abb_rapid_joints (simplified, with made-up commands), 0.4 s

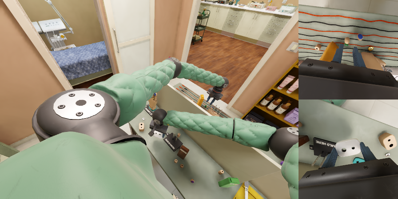R joints 73 -13 -116 97 -110 71 87, 398 349 915, 0 0 -100, -50 87 0, 65. L joints 74 27 -103 50 94 -73 16, 959 314 897, -14 2 -99, -14 -99 0, 28. Torso joints 917. Base. Head 53 46. Camera 117 71 1676, 41 55 -73, 80 -60 -1
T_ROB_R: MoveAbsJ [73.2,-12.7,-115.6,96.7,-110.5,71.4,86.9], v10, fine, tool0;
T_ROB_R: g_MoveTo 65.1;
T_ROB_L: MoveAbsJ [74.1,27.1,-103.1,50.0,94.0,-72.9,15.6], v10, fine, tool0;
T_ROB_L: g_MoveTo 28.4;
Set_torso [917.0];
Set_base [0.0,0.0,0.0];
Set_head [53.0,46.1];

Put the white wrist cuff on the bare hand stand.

T_ROB_R: MoveAbsJ [78.9,-12.4,-115.8,99.5,-105.9,69.2,54.2], v100, fine, tool0;
T_ROB_R: g_MoveTo 55.4;
Set_base [0.1,0.0,0.0];
Set_head [52.9,46.0];
